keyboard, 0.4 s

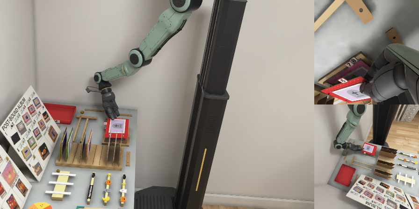R -127 1003 1717, 37 18 -91, 24 93 28, 0, tips 19 49 148, 22 65 149, 8 54 76, -13 51 67. Base. Camera 1071, 6 46 89, 99 -12 0

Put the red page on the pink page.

> f1 s1 thumb -2 -7 5 index -2 7 5
